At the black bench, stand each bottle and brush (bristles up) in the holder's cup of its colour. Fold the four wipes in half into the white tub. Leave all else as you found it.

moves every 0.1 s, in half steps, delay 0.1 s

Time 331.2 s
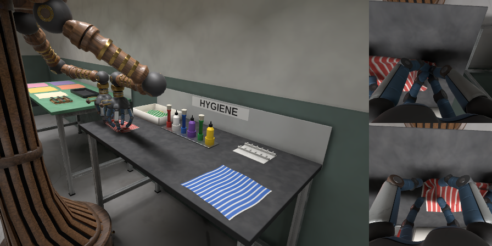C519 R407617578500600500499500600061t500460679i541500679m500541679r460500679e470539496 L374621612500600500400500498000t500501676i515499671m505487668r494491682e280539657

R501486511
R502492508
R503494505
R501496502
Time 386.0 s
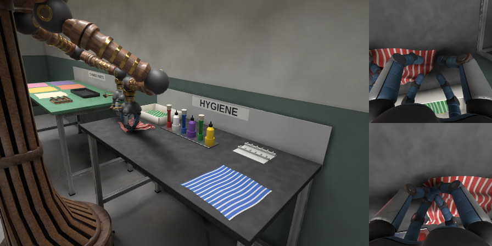C519 R423624580500600500529500596012t500492676i514499670m502523673r502504675e473536490 L399615624501600500404501529056t500538679i538500679m500462679r462500679e310515670

R499488498e506490503
R499486498
R499486498
R499486498
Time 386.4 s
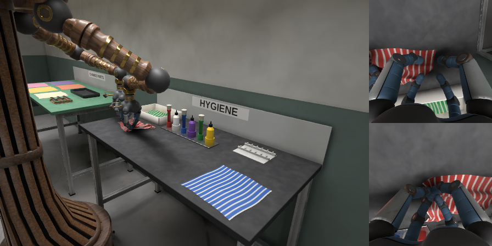C519 R423622580500600500529500596012t500492676i515499670m502523673r503504675e474534491 L399615624501600500404501529056t500538679i538500679m500462679r462500679e310515670

R499490498
R499492498
hold
hold
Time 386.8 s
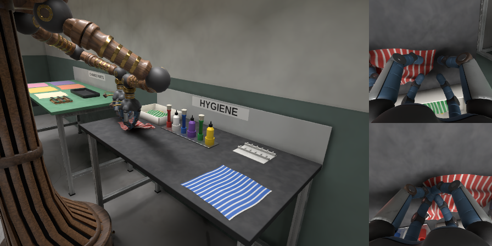C519 R423620580500600500529500596012t500492676i515499670m502523673r503504675e475534491 L399615624501600500404501529056t500538679i538500679m500462679r462500679e310515670

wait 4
L499504498
L500510496
R499500498 L501516493
R498502501 L501520493
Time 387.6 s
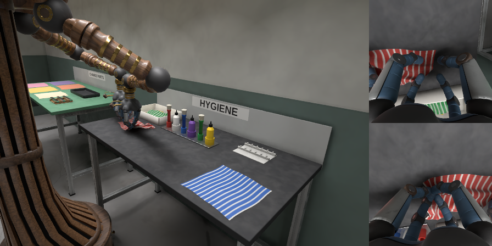C519 R423620580500600500529500596012t500492676i515499670m502523673r503504675e475533491 L399616624501600500404500529056t500538679i538500679m500462679r462500679e310516669

L501522493
R497500499 L499522494
R497500499 L500520496
R497502499 L501516497
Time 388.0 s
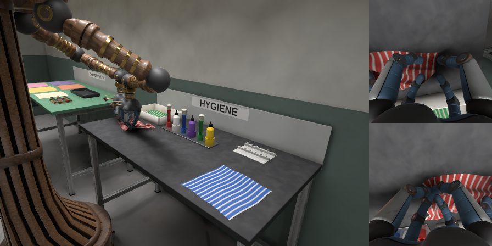C519 R423620580500600500529500596012t500492676i515499670m502523673r503504675e474534491 L400621623500600500404500529056t500538679i538500679m500462679r462500679e311519668

L499514498
L497512499
L497508499
L497506499
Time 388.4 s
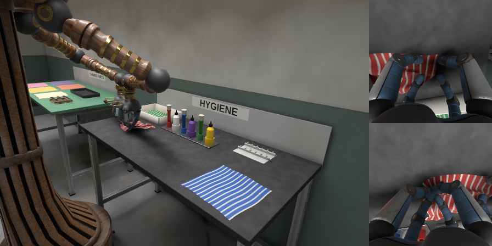C519 R423621580500600500529500596012t500492676i515499670m502523673r503504675e474534491 L400625622501600500404501529056t500538679i538500679m500462679r462500679e311521667

R500500500
hold
hold
hold
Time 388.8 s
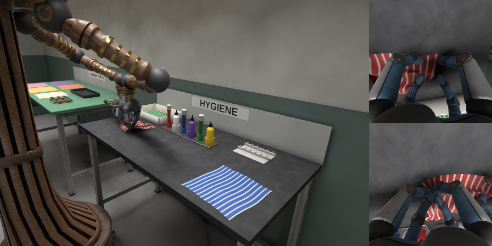C519 R423621580500600500529500596012t500492676i515499670m502523673r503504675e474534491 L400625622501600500404501529056t500538679i538500679m499462679r462500679e311521667

R497498499 Lt500495500i496500500m501505500r504500500
hold
L500506500t500495500i495500500r505500500
L498506501t500495500i500499500m501500500r505500500
Lt500495500i500499500r505500500
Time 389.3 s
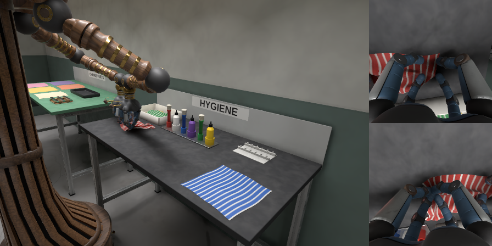C519 R423621580500600500529500596012t500492676i515499670m502523673r503504675e474534491 L400625622501600499404501529050t500533679i537501679m499464679r466500679e311521667

Lt500495500r505500500
Lt500495500r505500500
Lt500494500r505500500
Lt500494499r505500500
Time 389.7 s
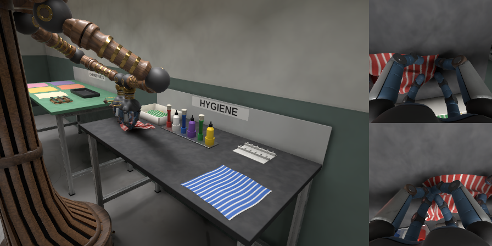C519 R423621580500600500529500596012t500492676i515499670m502523673r503504675e474534491 L400625622501600500404501529047t500529680i537500679m499463679r472500679e311521667

Lt500493499r505500500
Lt500493499r505500500
Lt500495500r505500500
Lt500495500i500499500r506500500
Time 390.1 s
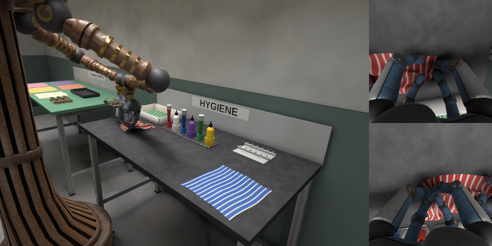C519 R423621580500600500529500596012t500492676i515499670m502523673r503504675e474534491 L400625622501600500404501529038t500521679i537501679m499463679r477500679e311521667

Lt500495500r506500500
Lt500495500r507501499
Lt500495500i499499500r507501499
Lt500495500r508501499
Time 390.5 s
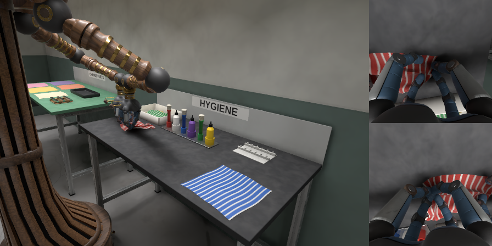C519 R423621580500600500529500596012t500492676i515499670m502523673r503504675e474534491 L400625623501600500404501529032t500515679i539501679m500463679r481499680e311521667

Lt500495500r508500499
Lt500494500r509500499
Lt500494500r509500498
Lt500493501r510500498
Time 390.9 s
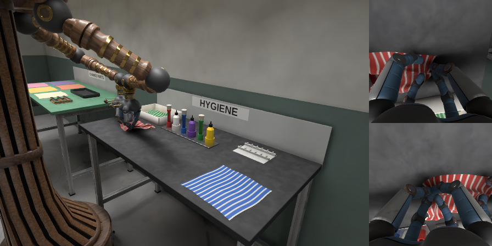C519 R423621580500600500529500596012t500492676i515499670m502523673r503504675e474534491 L400624623501600501404501529026t500509679i538500679m500463679r484500681e311521667

Lt500494500r512501499
Lr513501498
Lt500490495i492500497m500509497r518501492
Lt500477487i475500489m500526488r532501476
